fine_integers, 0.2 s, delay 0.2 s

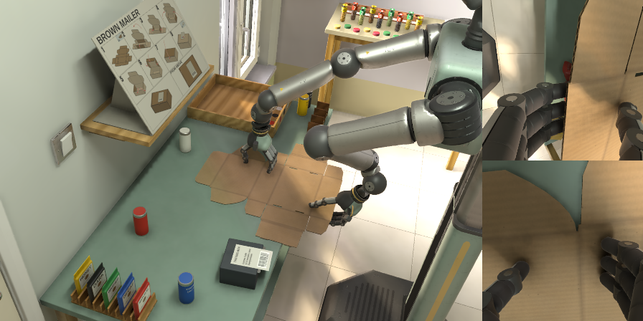R 635 -71 820, -1 0 -100, -100 0 1, 82, tips 0 -48 145, 23 51 146, 0 51 146, -23 52 146. L 318 71 782, 50 0 -87, 87 -1 50, 57, tips 0 75 145, 23 1 141, 0 1 141, -23 1 141. Base. Camera 241 1343 2023, 24 -74 -63, -94 -34 4
63527,-7096,81975,22187,-22159,-48,8197,0,-4820,14487,2303,5138,14644,0,5147,14640,-2303,5156,14636,31752,7110,78195,19337,19228,5197,5675,0,7530,14535,2303,85,14064,0,84,14065,-2303,84,14065,0,0,0

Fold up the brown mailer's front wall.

63070,-7110,80598,22141,-22106,-213,8767,0,-5429,14479,2303,5050,14670,0,5051,14670,-2303,5051,14670,33614,7133,86565,19521,19482,4901,5553,0,7420,14593,2303,111,14049,0,111,14049,-2303,111,14049,-16,-1,-1
